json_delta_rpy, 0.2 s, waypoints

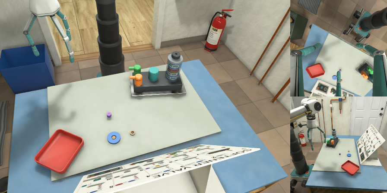R 386 -240 1015, 0 0 -100, 0 100 0, 137, tips 0 -74 200, 65 38 200, -65 38 200. Base. Camera 1054 -147 1484, -61 23 -76, 30 95 5

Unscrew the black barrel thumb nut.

{"arm": {"position": {"x": 9.6, "y": 46.6, "z": -0.2}, "rotation": {"roll": 0.1, "pitch": 0.1, "yaw": 0.5}, "grip": 0.68, "thumb": {"thumb_x": 0.0, "thumb_y": 11.0, "thumb_z": 0.0}, "index": {"index_x": -9.0, "index_y": -6.0, "index_z": 0.0}, "middle": {"middle_x": 9.0, "middle_y": -6.0, "middle_z": 0.0}}, "base": {"forward": 0.1, "left": 0.0, "turn_left": 0.0}}
